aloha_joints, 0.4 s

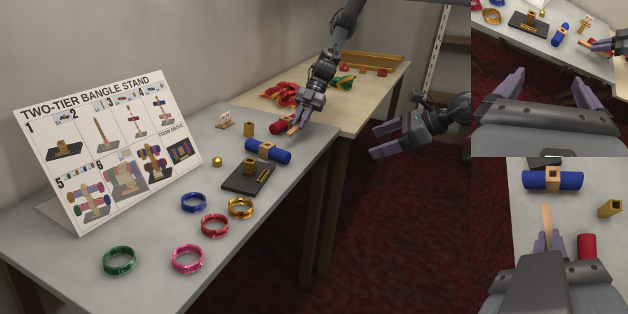R joints -15 36 -33 112 0 -39 19, 396 -169 63, 63 24 -74, 48 -87 13, 15. L joints -10 46 -20 112 -37 -9 -140, 403 158 139, 45 -68 -58, -77 -62 15, 94. Torso joints 577. Base. Camera 1122 706 532, -43 -77 -47, -88 48 1
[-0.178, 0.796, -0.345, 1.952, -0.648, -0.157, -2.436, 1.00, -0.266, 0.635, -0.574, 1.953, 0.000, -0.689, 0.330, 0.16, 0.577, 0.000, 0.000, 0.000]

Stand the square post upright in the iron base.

[-0.178, 0.796, -0.345, 1.952, -0.648, -0.158, -2.435, 1.00, -0.123, 0.754, -0.644, 2.061, -0.123, -0.775, 0.059, 0.00, 0.577, 0.000, 0.000, 0.000]
